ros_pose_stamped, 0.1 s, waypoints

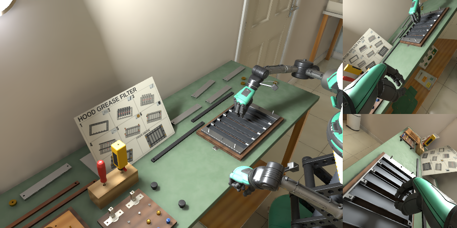R 503 -136 69, 0 -3 -100, 56 83 -2, 8, tips 14 36 124, 24 58 125, 7 60 126, -10 41 58, -22 41 51. L 471 405 155, 0 0 -100, -63 78 0, 8, tips 15 -35 124, 24 -58 125, 6 -59 125, -10 -40 66, -22 -39 59. Base. Camera 553 1086 991, 20 -76 -62, -97 -26 1
right_pose: {position: {x: 0.5031, y: -0.1359, z: 0.0691}, orientation: {x: 0.290, y: 0.957, z: -0.013, w: 0.006}}
right_gripper: {position: 0.0077}
right_thumb: {thumb_x: 0.0145, thumb_y: 0.0362, thumb_z: 0.1243}
right_index: {index_x: 0.0236, index_y: 0.0579, index_z: 0.1253}
right_middle: {middle_x: 0.0066, middle_y: 0.0600, middle_z: 0.1259}
right_ring: {ring_x: -0.0096, ring_y: 0.0415, ring_z: 0.0577}
right_little: {little_x: -0.0221, little_y: 0.0408, little_z: 0.0514}
left_pose: {position: {x: 0.4714, y: 0.4049, z: 0.1547}, orientation: {x: -0.334, y: 0.943, z: 0.002, w: 0.001}}
left_gripper: {position: 0.0084}
left_thumb: {thumb_x: 0.0150, thumb_y: -0.0350, thumb_z: 0.1243}
left_index: {index_x: 0.0237, index_y: -0.0580, index_z: 0.1255}
left_middle: {middle_x: 0.0061, middle_y: -0.0587, middle_z: 0.1255}
left_ring: {ring_x: -0.0100, ring_y: -0.0400, ring_z: 0.0659}
left_little: {little_x: -0.0216, little_y: -0.0387, little_z: 0.0593}
base: {forward: 0.0000, left: 0.0000, turn_left: 0.000}

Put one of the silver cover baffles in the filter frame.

right_pose: {position: {x: 0.5436, y: -0.2017, z: 0.0872}, orientation: {x: 0.474, y: 0.881, z: -0.006, w: 0.004}}
right_gripper: {position: 0.0074}
right_thumb: {thumb_x: 0.0145, thumb_y: 0.0353, thumb_z: 0.1243}
right_index: {index_x: 0.0236, index_y: 0.0572, index_z: 0.1253}
right_middle: {middle_x: 0.0066, middle_y: 0.0597, middle_z: 0.1255}
right_ring: {ring_x: -0.0096, ring_y: 0.0405, ring_z: 0.0647}
right_little: {little_x: -0.0211, little_y: 0.0395, little_z: 0.0585}
left_pose: {position: {x: 0.4714, y: 0.4046, z: 0.1549}, orientation: {x: -0.334, y: 0.943, z: 0.002, w: 0.001}}
left_gripper: {position: 0.0083}
left_thumb: {thumb_x: 0.0149, thumb_y: -0.0345, thumb_z: 0.1243}
left_index: {index_x: 0.0242, index_y: -0.0582, index_z: 0.1256}
left_ring: {ring_x: -0.0101, ring_y: -0.0400, ring_z: 0.0658}
left_little: {little_x: -0.0213, little_y: -0.0386, little_z: 0.0593}
base: {forward: 0.0002, left: 0.0002, turn_left: -0.001}
